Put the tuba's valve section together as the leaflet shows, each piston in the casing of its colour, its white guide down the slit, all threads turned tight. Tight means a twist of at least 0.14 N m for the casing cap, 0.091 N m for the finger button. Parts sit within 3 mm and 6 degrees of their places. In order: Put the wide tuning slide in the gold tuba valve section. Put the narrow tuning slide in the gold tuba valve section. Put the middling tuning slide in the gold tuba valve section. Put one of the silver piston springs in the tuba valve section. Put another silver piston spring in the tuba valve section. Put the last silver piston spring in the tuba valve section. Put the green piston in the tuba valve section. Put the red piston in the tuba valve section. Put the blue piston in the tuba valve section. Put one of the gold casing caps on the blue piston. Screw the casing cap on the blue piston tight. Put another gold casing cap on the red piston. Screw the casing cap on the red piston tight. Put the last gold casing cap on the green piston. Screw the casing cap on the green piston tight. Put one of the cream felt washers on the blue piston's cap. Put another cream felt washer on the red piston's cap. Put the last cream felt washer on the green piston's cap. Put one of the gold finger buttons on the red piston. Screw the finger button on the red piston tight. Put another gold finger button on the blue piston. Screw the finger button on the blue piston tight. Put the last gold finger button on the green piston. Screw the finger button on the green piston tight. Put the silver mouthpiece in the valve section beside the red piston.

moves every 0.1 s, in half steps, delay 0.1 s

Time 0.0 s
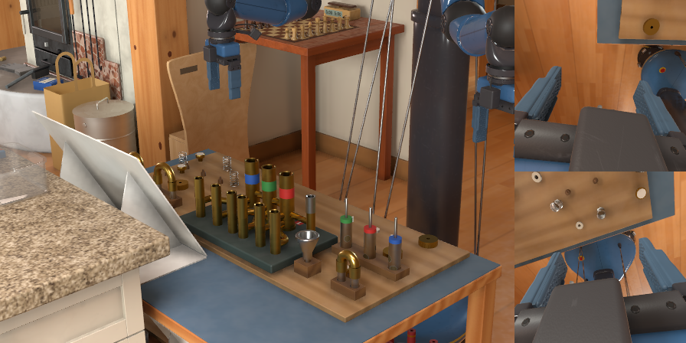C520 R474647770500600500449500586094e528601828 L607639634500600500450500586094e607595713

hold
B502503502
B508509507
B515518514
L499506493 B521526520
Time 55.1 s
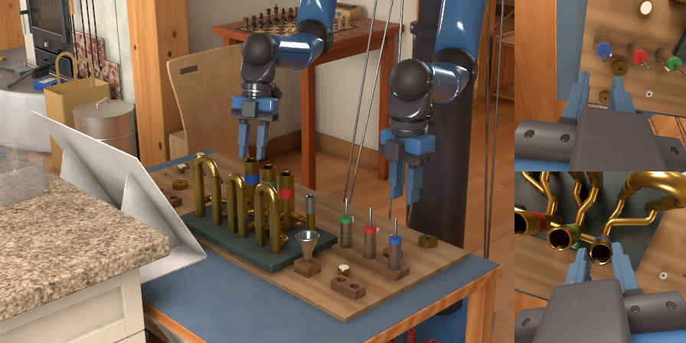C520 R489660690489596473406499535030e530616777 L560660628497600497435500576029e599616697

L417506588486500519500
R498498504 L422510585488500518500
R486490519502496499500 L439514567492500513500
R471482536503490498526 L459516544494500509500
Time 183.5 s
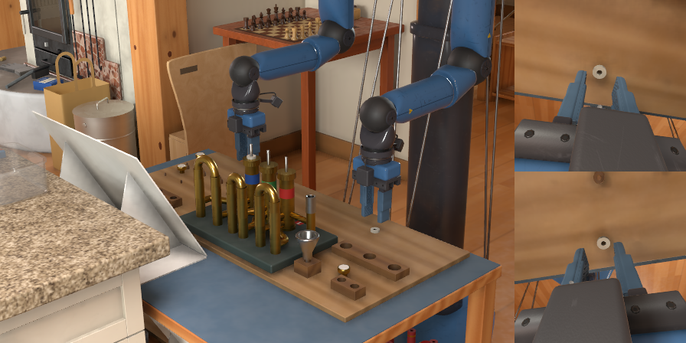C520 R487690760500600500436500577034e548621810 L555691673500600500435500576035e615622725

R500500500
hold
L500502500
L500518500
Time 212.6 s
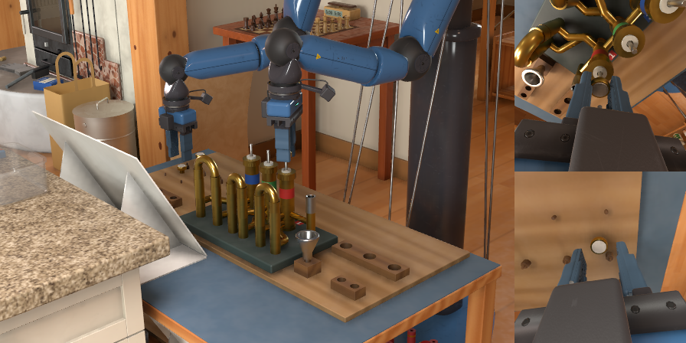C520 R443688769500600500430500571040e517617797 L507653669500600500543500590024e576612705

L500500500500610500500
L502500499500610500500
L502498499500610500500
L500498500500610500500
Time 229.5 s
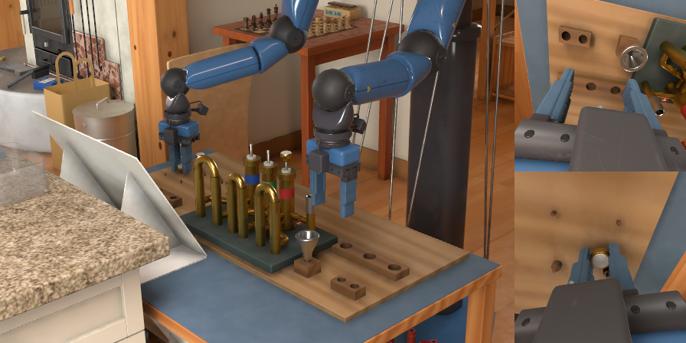C520 R444697769500600500415500552023e516616796 L527661621500600501436499577065e578603682

hold
R506472491500490500500
R513444477500474500500
R529432450500448500500
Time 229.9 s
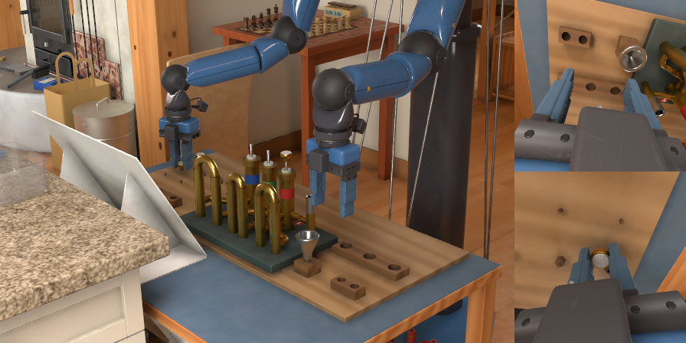C520 R444693767500600500412500547023e517617796 L527661621500600500436500577065e578604682

R546428424500422500500
R553430410500404500500
R554436407501396497500
R552440408501392497500
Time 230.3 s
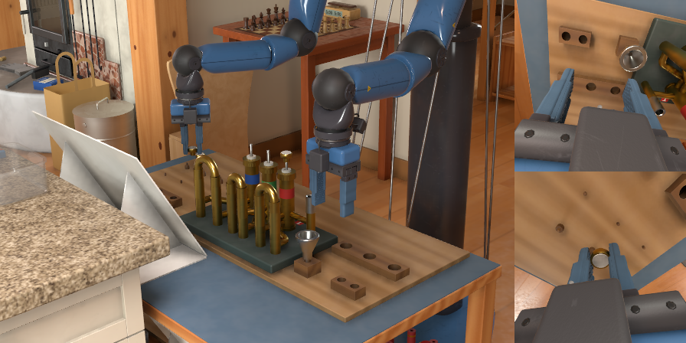C520 R454677751499600500401499487023e522618794 L527661621500600500436500577065e578604682

R550444409499390498500
R550448412499388498500
R548450413499390498500
R550450412499390498500
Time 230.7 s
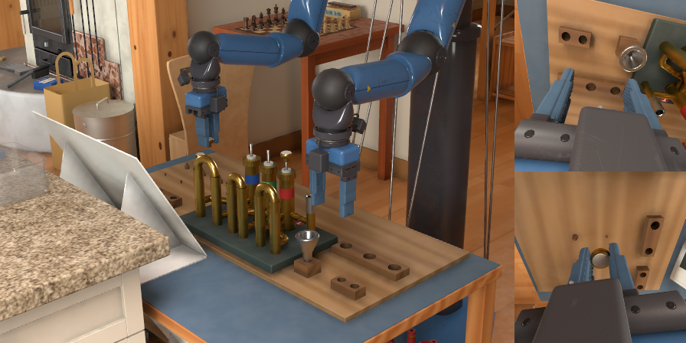C520 R465665731500600500444500417023e523617787 L527661621500600500436500577065e578604682

R551450411500390500500
R554452407500392500500
R556452403499394498500
R557454400499400498500
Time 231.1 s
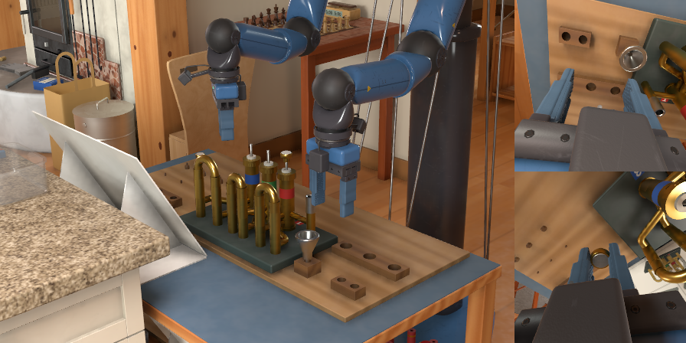C520 R477655711499600500524500403023e522614777 L527661621500600500436500577065e578604682

R556460403500410500500
R545476423500434500500
R530490447499460498500
R514498474499480498500
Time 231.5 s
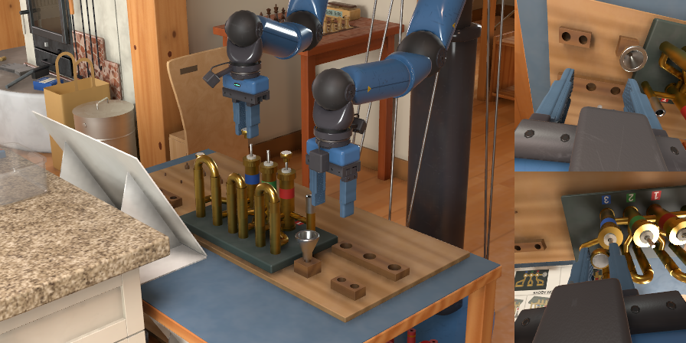C520 R488648692500600501574501433023e522607763 L527661621500600500436500577065e578604682

hold
R501500502
hold
hold
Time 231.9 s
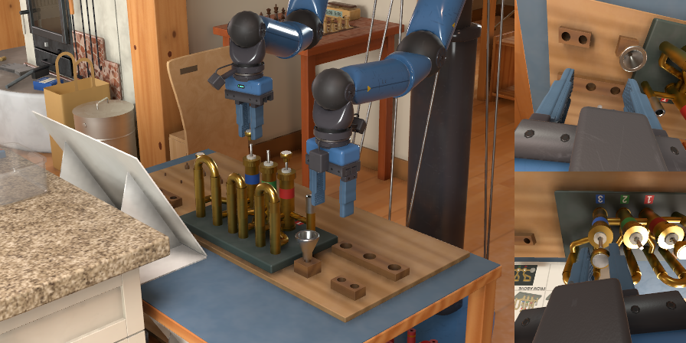C520 R489648690500600500578500437023e522606760 L527661621500600500436500577065e578604682

R500504500
R499508498
R500510500
R498510501
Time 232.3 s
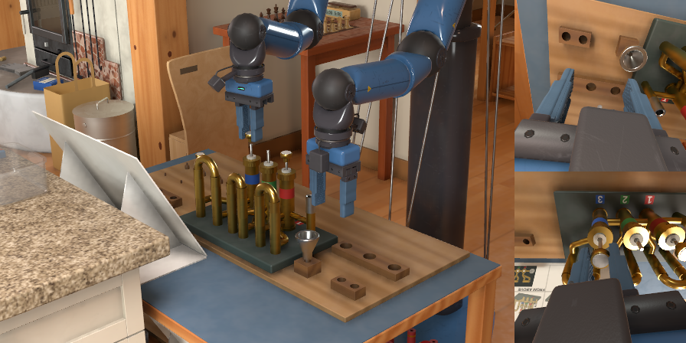C520 R489649689500600500578500437023e522606760 L527661621500600500436500577065e578604682

R500512500
R500510500
R500510500
R500510500
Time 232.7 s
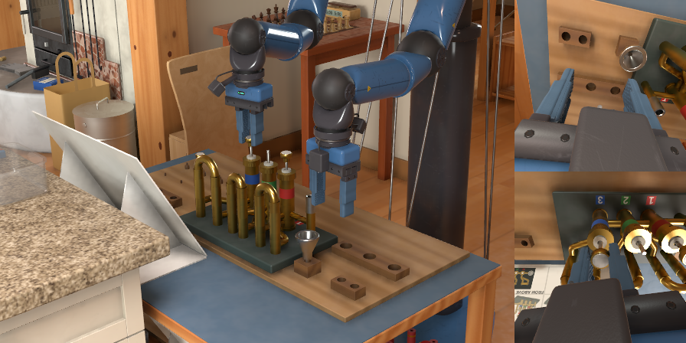C520 R489651690500600500578500437023e522606761 L527661621500600500436500577065e578604682

R500508500
R500500500
hold
hold
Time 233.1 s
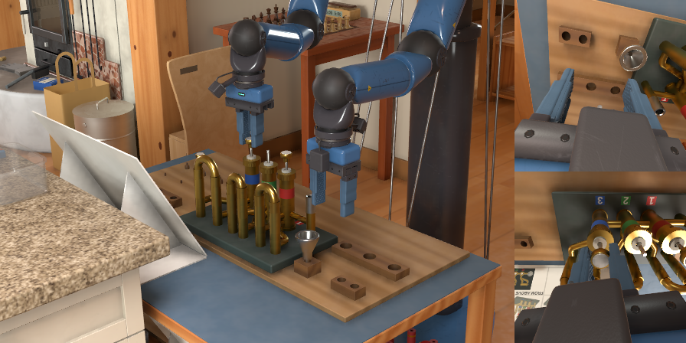C520 R489652690500600500578500437023e523606761 L527661621500600500436500577065e578604682

hold
hold
hold
R498500501498546501500
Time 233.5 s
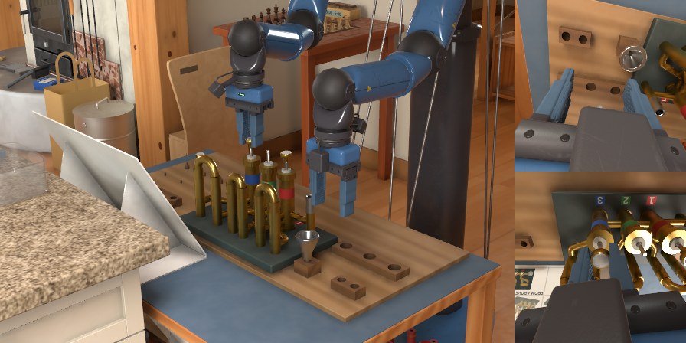C520 R489652690500600500578500437023e523606761 L527661621500600500436500577065e578604682

R498500501498592501500
R500500500500606500500
R500500500500608500500
R500500500500608500500
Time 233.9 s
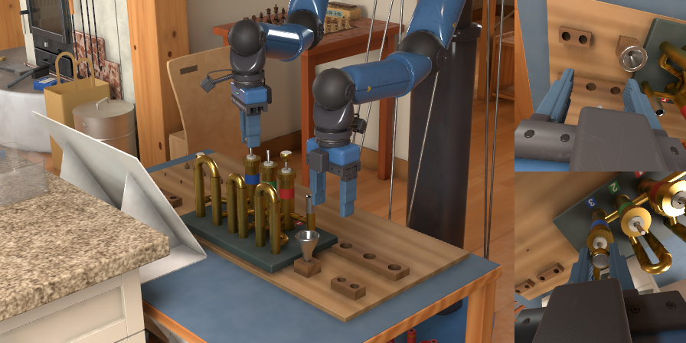C520 R489652690500600500523500403023e523607761 L527661621500600500436500577065e578604682

R500500500500608500500
R500500500500608500500
R500500500500608500500
R500500500500608500500
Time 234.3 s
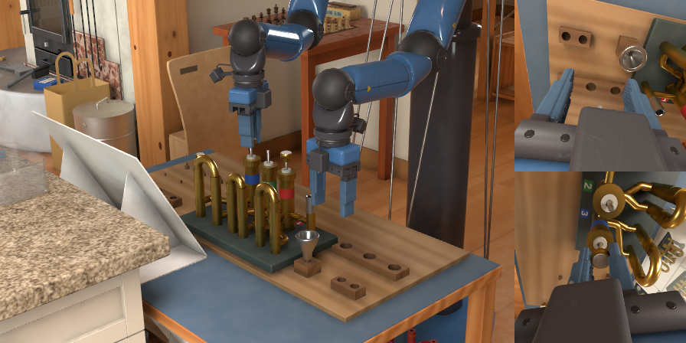C520 R489652690500600500444500417023e523607761 L527661621500600500436500577065e578604682

R500500500500608500500
R500500500500606500500
R500500500500606500500
R500500500500608500500
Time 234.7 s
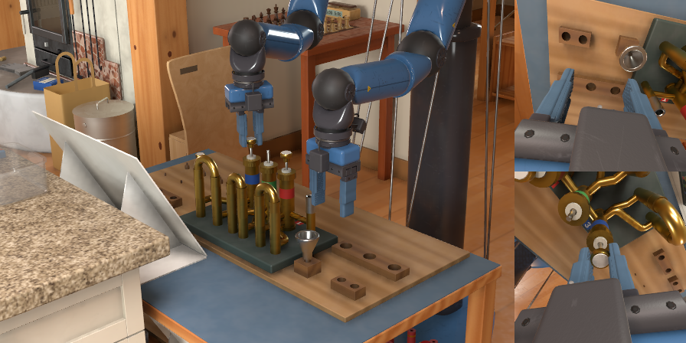C520 R489652690500600500401500485023e523607761 L527661621500600500436500577065e578604682

R500500500500608500500
R500500500500608500500
R500500500498608501500
R500500500498608501500
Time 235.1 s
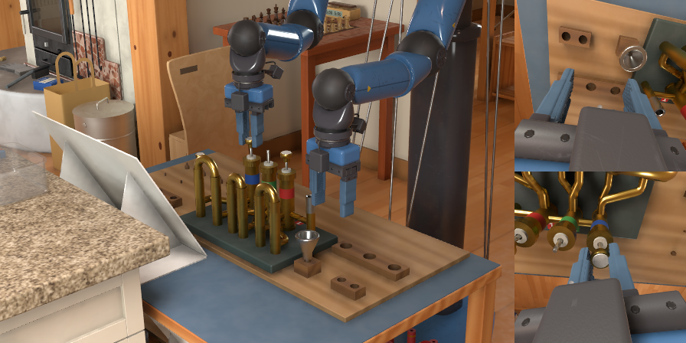C520 R489652690500600500422500563023e523606761 L527661621500600500436500577065e578604682

R500500500500608500500
R500500500500608500500
R500500500500608500500
R499500498500608500500
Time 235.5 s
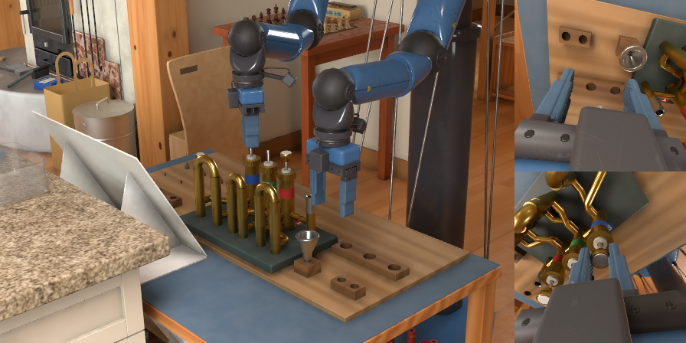C520 R489652690500600500494500600023e523607761 L527661621500600500436500577065e578604682

R499500498501608502500
R500500500499608503500
R500500500498608501500
R499500498500608500500
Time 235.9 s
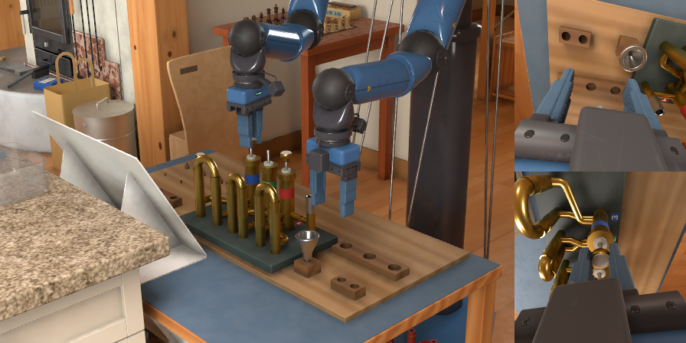C520 R489652690500600500569500572023e523607761 L527661621500600500436500577065e578604682

R499500498500606500500
R500500500498608501500
R500500500501602502510
R499500498501562502507
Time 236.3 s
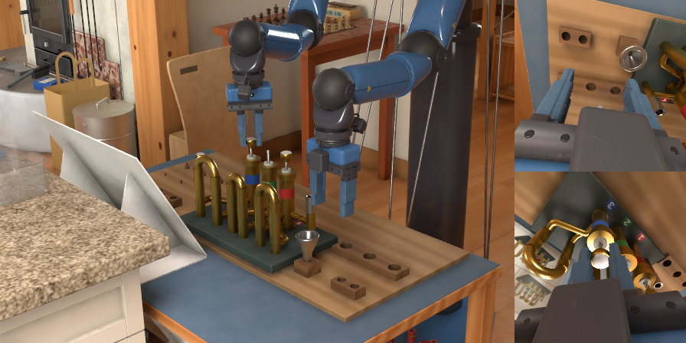C520 R489652690500600500600500498023e523607761 L527661621500600500436500577065e578604682

R499500498500520500500
hold
R500500500500492500500
R501500502498452501500
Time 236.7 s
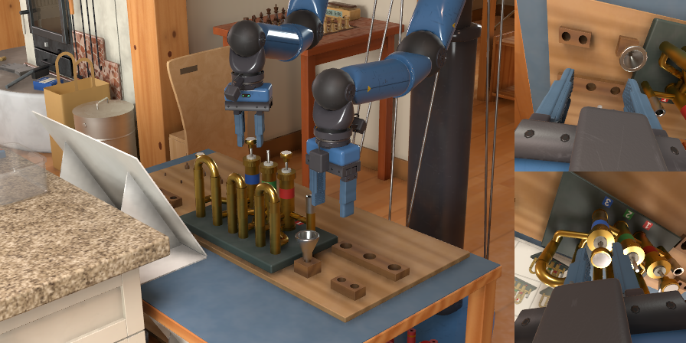C520 R489652689500600500598500481030e522606761 L527661621500600500436500577065e578604682

R501500502498412501500
R501500502500394500500
R501500502502390499500
R500498500500390500500
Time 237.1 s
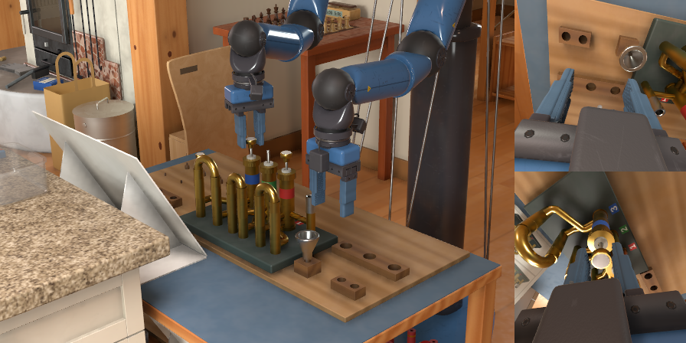C520 R489652690500600500589500545030e523607761 L527661621500600500436500577065e578604682

R500498500500390500500
R500500500500390500500
R500500500500392500500
R500500500500392500500
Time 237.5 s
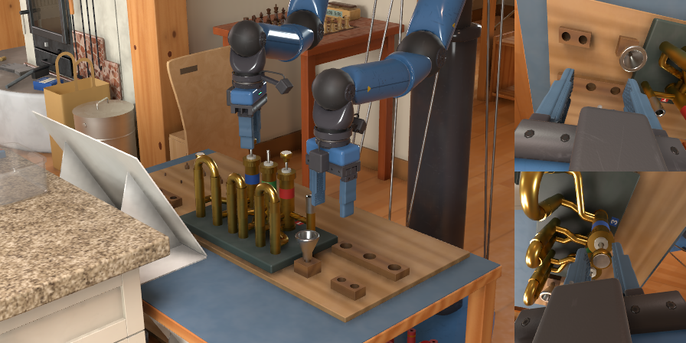C520 R489652690500600500526500597030e523607761 L527661621500600500436500577065e578604682

R501500502500390500500
R501498502500390500500
R500498500500390500500
R500500500502390499500
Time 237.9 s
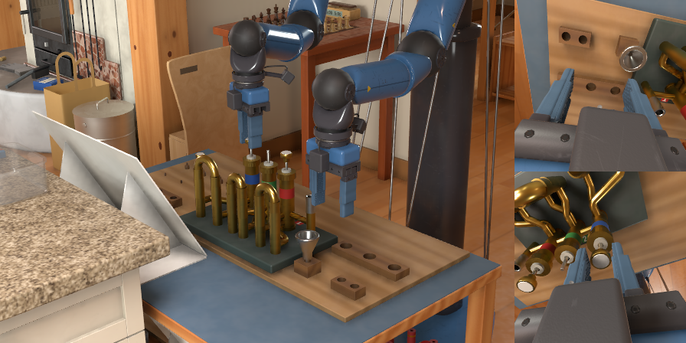C520 R489652690500600500445500583030e523607761 L527661621500600500436500577065e578604682

R500500500502390499500
R500500500500390500500
R500498500500392500500
R501498502500390500500
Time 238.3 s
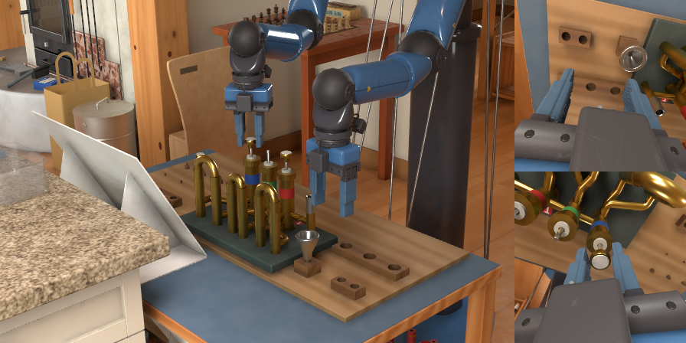C520 R489652690500600500401500514030e523606761 L527661621500600500436500577065e578604682

R500500500500390500500
R500500500500390500500
R500498500500392500500
R500498500500392500500
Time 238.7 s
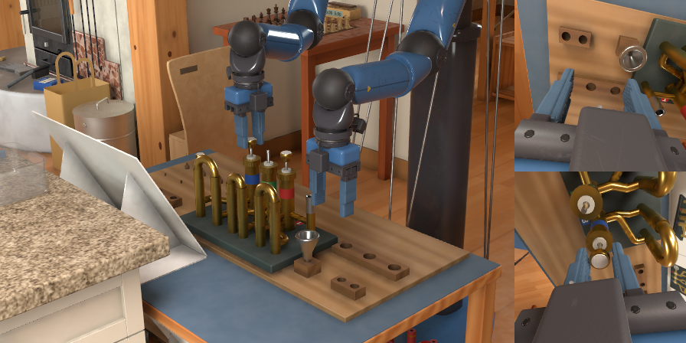C520 R489652690500600500423500436030e523606761 L527661621500600500436500577065e578604682

R501500502500398500470
R501500502500436500500
R500500500500478500500
hold
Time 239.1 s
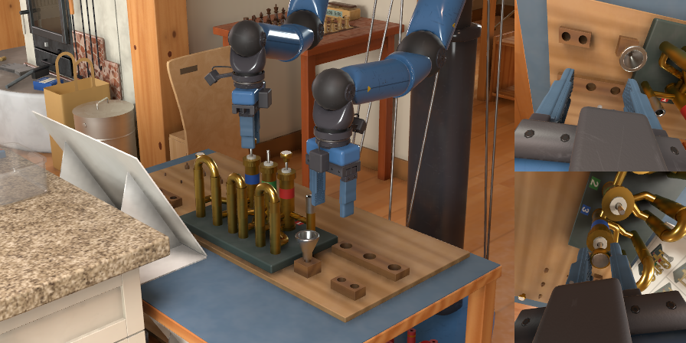C520 R489652690500600500473500404024e523607761 L527661621500600500436500577065e578604682

R500500500500508500500
R500500500500548500500
R500500500500588500500
R500500500498606501500
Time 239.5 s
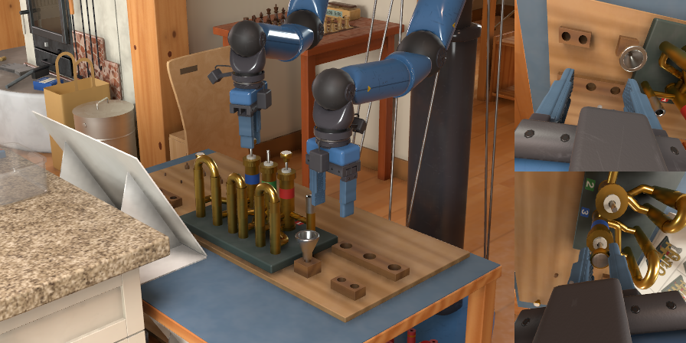C520 R489652690500600500450500414023e523606761 L527661621500600500436500577065e578604682

R500500500498610501500
R500500500500610500500
R500500500500610500500
R500500500500610500500
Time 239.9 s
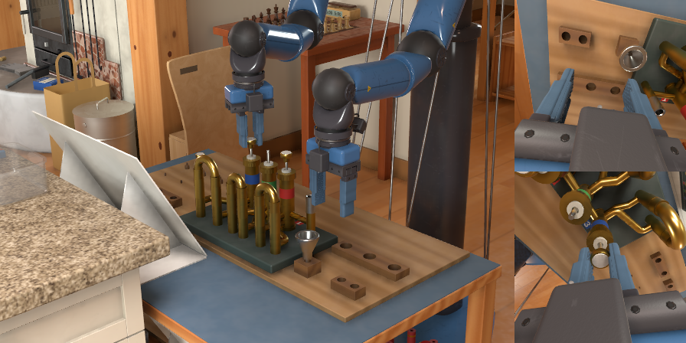C520 R489652690500600500402500479023e523606761 L527661621500600500436500577065e578604682

R499500498498610501500
R499500498498610501500
R499500498500610500500
R499500498500608500500
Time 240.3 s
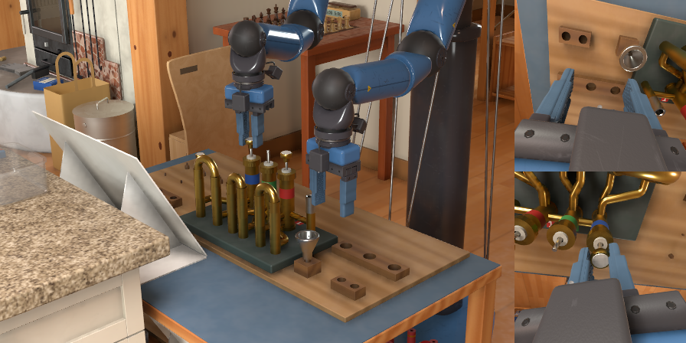C520 R489652690500600500420500560023e523607761 L527661621500600500436500577065e578604682

R500500500498608501500
R500500500499610503500
R499500498500610500500
R499500498500610500500
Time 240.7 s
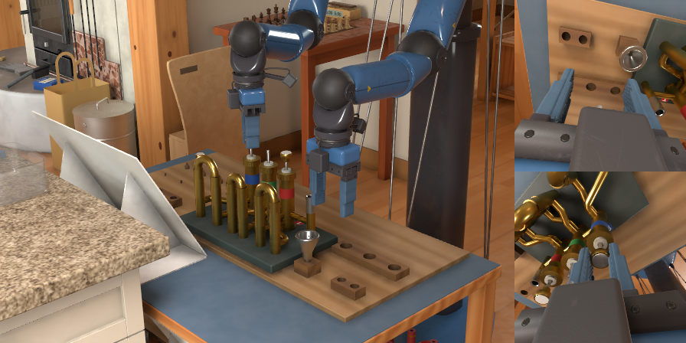C520 R489652690500600500491500600023e523607761 L527661621500600500436500577065e578604682

R500500500500610500500
R500500500498610501500
R500500500499608503500
R500500500501608502500
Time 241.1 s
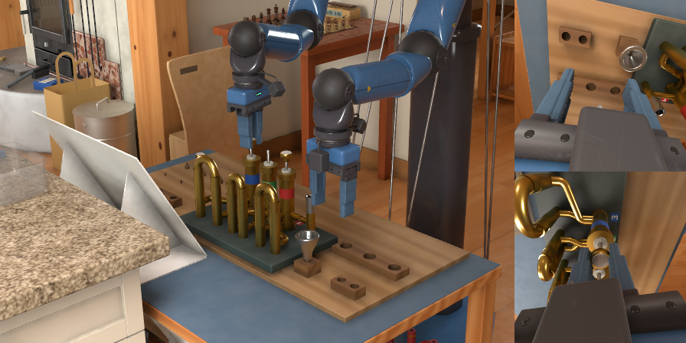C520 R489652690500600500568500573023e523607761 L527661621500600500436500577065e578604682

R500500500500610500500
R500500500500610500500
R500500500500602500500
R500500500500564500500
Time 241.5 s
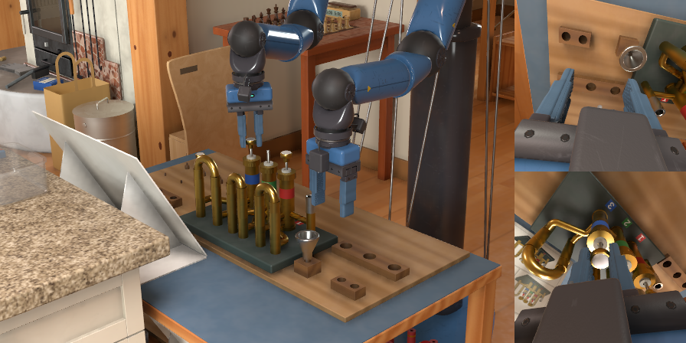C520 R489652690500600500600500499023e523606761 L527661621500600500436500577065e578604682

hold
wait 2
R500500500500500500510
R500500500500500500507
hold
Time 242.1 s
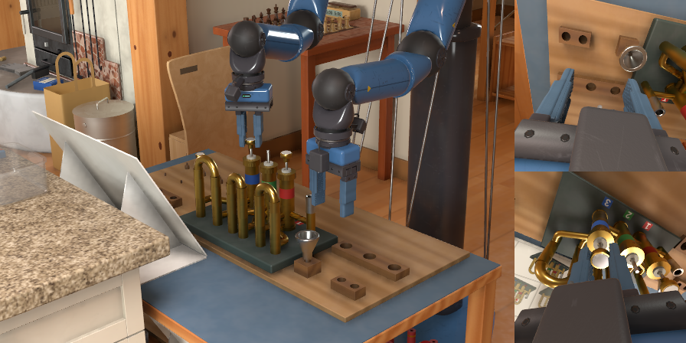C520 R489653690500600500598500480023e523606761 L527661621500600500436500577065e578604682

hold
R500498500498474501500
R500498500498430501500
R501500502500402500500
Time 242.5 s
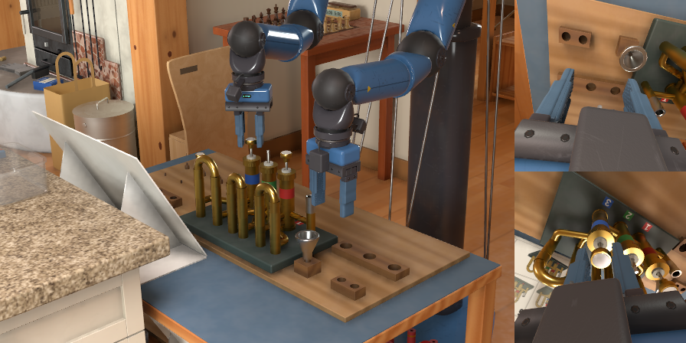C520 R489652689500600500599500488030e523607761 L527661621500600500436500577065e578604682

R501500502502392499500
R500500500500390500500
R500500500500390500500
R501500502500390500500
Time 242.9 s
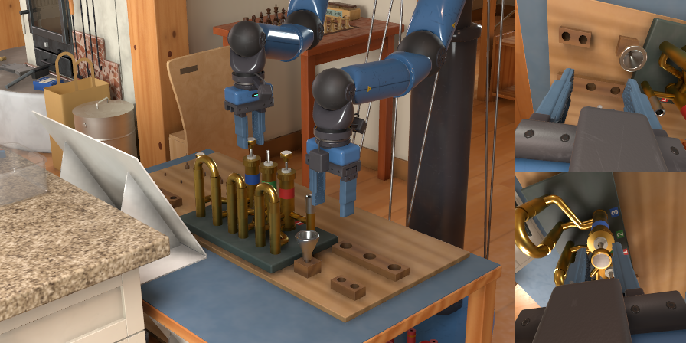C520 R489653690500600500578500563030e523607761 L527661621500600500436500577065e578604682

R500498500500390500500
R500498500500390500500
R500500500500392500500
R500500500500392500500
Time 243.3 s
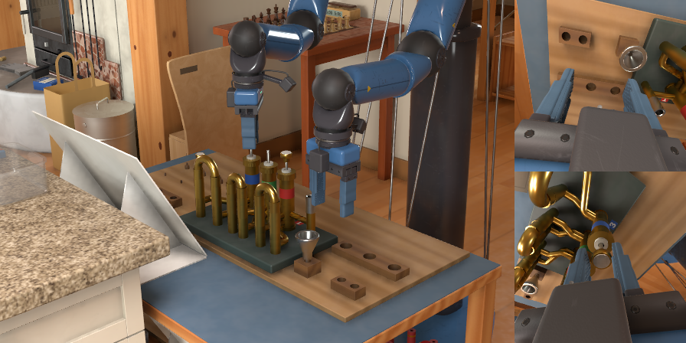C520 R489652690500600500504500600030e523607761 L527661621500600500436500577065e578604682

R501500502500390500500
R501498502500390500500
R500500500502390499500
R500500500502390499500
